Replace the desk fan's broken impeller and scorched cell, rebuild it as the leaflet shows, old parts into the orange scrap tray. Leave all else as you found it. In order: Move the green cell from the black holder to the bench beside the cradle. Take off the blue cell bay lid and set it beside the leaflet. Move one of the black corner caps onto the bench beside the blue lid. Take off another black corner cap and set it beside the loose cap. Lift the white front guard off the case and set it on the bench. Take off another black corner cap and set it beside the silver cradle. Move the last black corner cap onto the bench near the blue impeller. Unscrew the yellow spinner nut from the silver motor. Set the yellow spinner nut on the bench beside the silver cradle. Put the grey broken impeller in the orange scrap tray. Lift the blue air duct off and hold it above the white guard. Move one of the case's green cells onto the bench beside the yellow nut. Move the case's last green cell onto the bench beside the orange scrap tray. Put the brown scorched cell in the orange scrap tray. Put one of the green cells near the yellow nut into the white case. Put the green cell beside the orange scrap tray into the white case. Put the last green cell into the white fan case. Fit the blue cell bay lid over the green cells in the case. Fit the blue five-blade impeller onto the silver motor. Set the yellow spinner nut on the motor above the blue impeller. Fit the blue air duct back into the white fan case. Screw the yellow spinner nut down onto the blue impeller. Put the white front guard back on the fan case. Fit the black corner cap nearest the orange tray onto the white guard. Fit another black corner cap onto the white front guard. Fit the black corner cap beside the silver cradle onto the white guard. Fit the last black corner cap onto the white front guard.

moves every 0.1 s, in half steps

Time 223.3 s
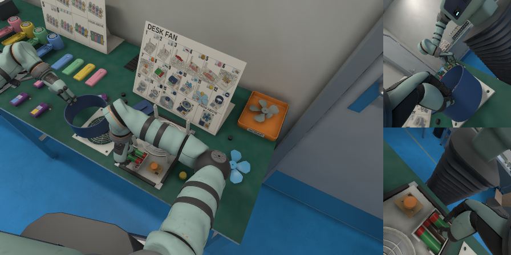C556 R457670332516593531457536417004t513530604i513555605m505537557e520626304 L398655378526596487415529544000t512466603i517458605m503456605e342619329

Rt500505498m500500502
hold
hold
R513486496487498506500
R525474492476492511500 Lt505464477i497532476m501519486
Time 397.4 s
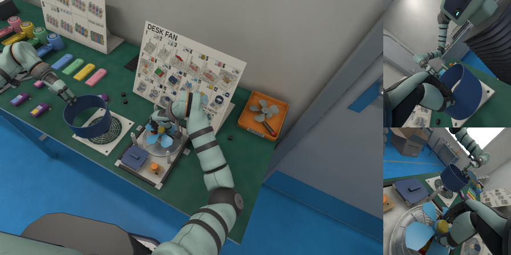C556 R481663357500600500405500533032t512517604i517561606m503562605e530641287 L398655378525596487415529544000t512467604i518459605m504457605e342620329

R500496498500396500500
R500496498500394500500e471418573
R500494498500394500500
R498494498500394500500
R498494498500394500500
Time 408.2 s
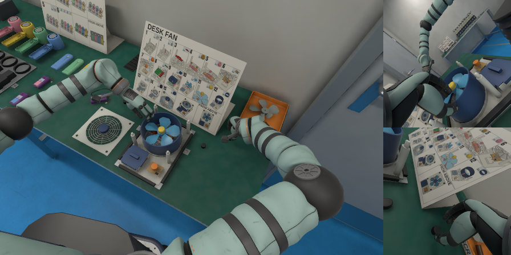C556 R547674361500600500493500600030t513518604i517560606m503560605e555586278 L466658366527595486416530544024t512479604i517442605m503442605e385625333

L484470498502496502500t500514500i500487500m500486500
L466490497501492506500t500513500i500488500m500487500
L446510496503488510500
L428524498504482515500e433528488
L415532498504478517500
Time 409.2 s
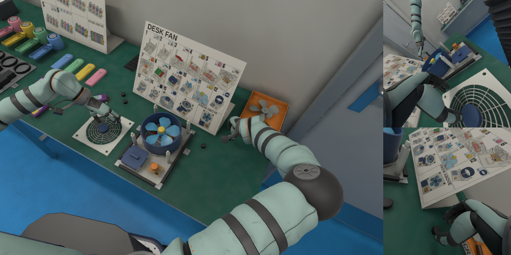C556 R547674361500600500493500600030t513518604i517560606m503560605e555586278 L430669366505600499401505516054t512494604i517428605m503427605e350633326

L448520499503488510500
L472508498501492506500
L490500499
hold
hold
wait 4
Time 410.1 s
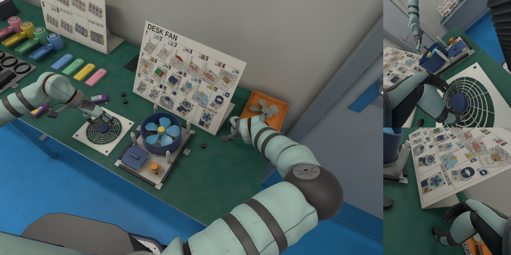C556 R547674361500600500493500600030t513518604i517560606m503560605e555586278 L423672367500600500401500510054t512494604i517428605m503427605e345633324

hold
L500498500
hold
hold
hold
L500512498
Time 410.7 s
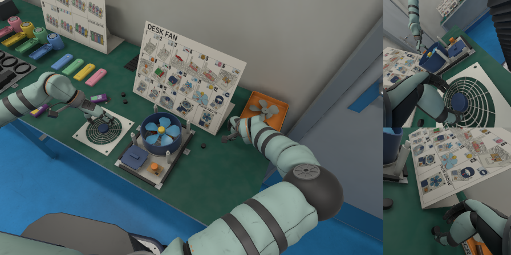C556 R547674361500600500493500600030t512518604i517560606m503560605e555586278 L423672367500600500401500510054t512494604i517428605m503427605e345633324

L500526498
L498528498
L498524498
L498512498
L498502498
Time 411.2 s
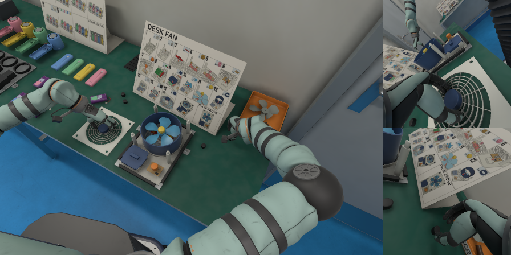C556 R547674361500600500493500600030t512518604i517560606m503560605e555586278 L423679367500600500401500510054t512494604i517428605m503427605e346636323

hold
Lt500494500i500505500m500505500
hold
Lt500494500i500505500m500505500
Lt500495500i500505500m500505500
Lt500496500i500505500m500505500
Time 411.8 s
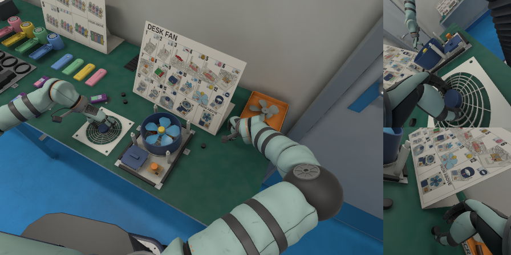C556 R547674361500600500493500600030t512518604i517560606m503560605e555586278 L423679367500600500401500510042t512488604i517434605m503433605e346636322

Lt500496500i500505500m500505500
Lt501500500i500505500m500505500
Lt500501500i500505500m500505500
Li501500500m500505500
Lm500505500
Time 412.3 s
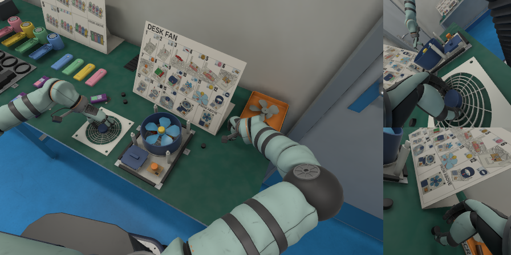C556 R547674361500600500493500600030t512518604i517560606m503560605e555586278 L423679367500600500401500510036t513488604i518438606m503440605e346636322

Lt500499500i500502500m501500500
Lt501493499i500506499m500501499
Lt501491499i499507499m500502499
Li500505499
Lt500492499i500505499
Lt500490499i500506499m500503499
hold
Lt501489498i499508498m501504499
hold
L500484498t501489498
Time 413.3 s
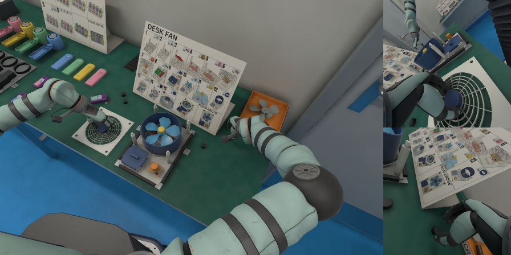C556 R547674361500600500493500600030t512518604i517560606m503560605e555586278 L423679367500600500401500510033t513486604i518440605m504441605e346636322

L500464498t501488498m500504499
L507442497
L519428495i500508498
L531422494t501487498i500509498
L540420492t501485498i500510498m500504499e531474525
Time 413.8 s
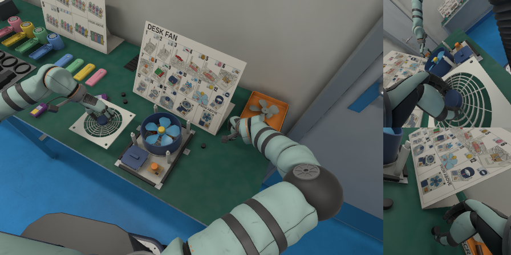C556 R547674361500600500493500600030t512518604i517560606m503560605e555586278 L428662366499600500401499510033t513486604i518440605m503442605e347629327

L552430489
L564448487
L575466486
L583482486
L585492484
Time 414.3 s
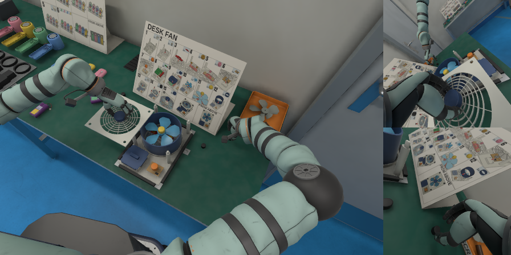C556 R547674361500600500493500600030t512518604i517560606m503560605e555586278 L448652363499600500401499510032t513485604i518440605m503441605e362625333

L585496484500502498500
L585496484
L585496484
L583498482
L583498484
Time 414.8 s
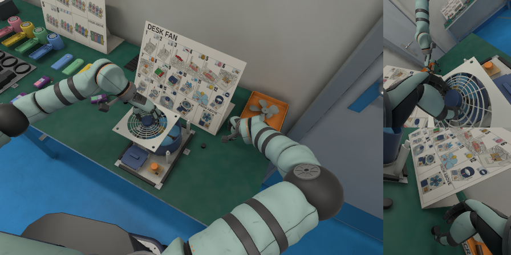C556 R547674361500600500493500600030t512518604i517560606m503560605e555586278 L472652358499600499401499511032t513485604i518440605m503441605e383623334

L571498486
L550500489
L525502494
hold
L498498500502500500500
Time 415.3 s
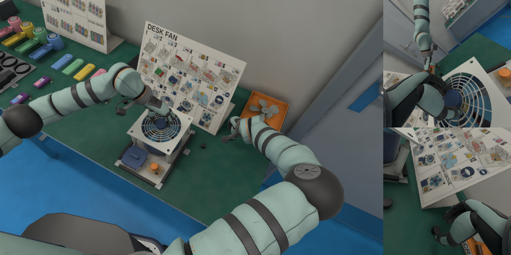C556 R547674361500600500493500600030t512518604i517560606m503560605e555586278 L482653357500600500401500511032t513485604i518440605m503441605e394621332

hold
L498496498
hold
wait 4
L496496497
hold
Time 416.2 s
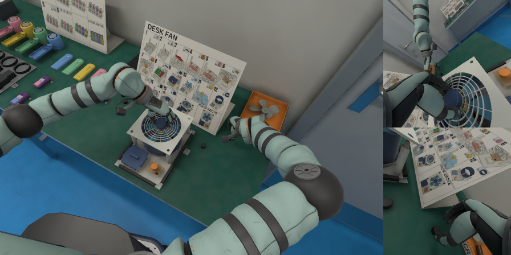C556 R547674361500600500493500600030t512518604i517560606m503560605e555586278 L482653357499600500401499511032t513485604i518440605m503441605e394621332

L496496497
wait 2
L496502499500500498500
L494508499
L494510499498502498500
L496508499
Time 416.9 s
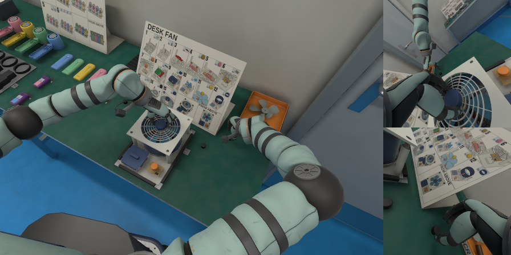C556 R547674361500600500493500600030t512518604i517560606m503560605e555586278 L482655357500600500401500512032t513485604i518440605m503441605e393622332

L498506498500500500500
L499504496
hold
L496498497
hold
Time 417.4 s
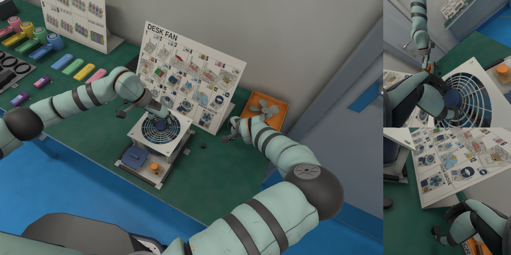C556 R547674361500600500493500600030t513518604i517560606m503560605e555586278 L482657357500600500401500512032t513485604i518440605m503441605e393623331

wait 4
L498498498
L498502498
L498504498
L496504497t501489498i499508498
L496502497t500496500i500503500m500501500
